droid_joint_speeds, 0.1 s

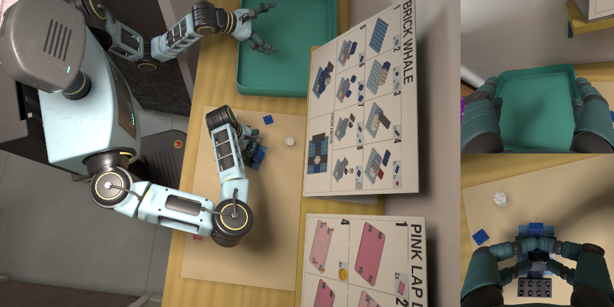R joints 86 37 -110 120 -127 88 36, 437 -158 100, 37 -28 -89, -59 -80 1, 0, tips 19 -7 108, 19 7 108, -19 21 110, -19 -15 110. L joints 17 3 -14 125 -5 -80 82, 577 155 277, 88 -6 -47, -22 -93 -28, 112, tips 19 66 131, 19 -66 131, -19 -66 131, -19 66 131. Torso joints 731. Base. Camera 308 -390 1147, 5 22 -97, 96 -27 -1

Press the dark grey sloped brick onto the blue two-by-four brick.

[-0.03, -0.05, 0.00, -0.04, -0.01, 0.00, 0.02, 1.00, 0.000, 0.000, 0.000, 0.000, 0.000, 0.000, 0.000, 0.000, 0.000, 0.000, 0.000, 0.000, 0.00, 0.00, 0.00, 0.00, 0.00, 0.00, 0.00, 0.00, 0.000, 0.000, 0.000, 0.000, 0.000, 0.000, 0.000, 0.000, 0.000, 0.000, 0.000, 0.000, 0.000, 0.000, 0.000, 0.00]
